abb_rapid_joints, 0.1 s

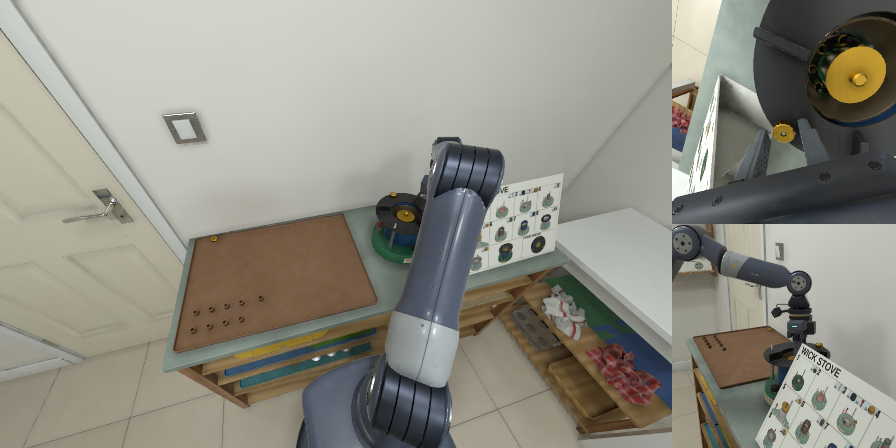R joints 35 52 53 -9 74 -170, 523 -370 191, -7 -14 -99, 68 72 -15, 36. Torso joints 519. Base. Head -16 45. Camera 19 130 747, 68 -19 -71, -27 -96 0
MoveAbsJ [35.4,51.5,52.9,-9.2,74.1,-169.6], vmax, fine, tool0;
g_MoveTo 36.4;
Set_torso [519.4];
Set_base [0.0,0.0,0.0];
Set_head [-15.7,45.3];

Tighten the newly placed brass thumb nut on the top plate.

MoveAbsJ [35.4,51.5,52.9,-9.2,74.0,-169.3], vmax, fine, tool0;
Set_base [-0.1,-0.2,0.0];
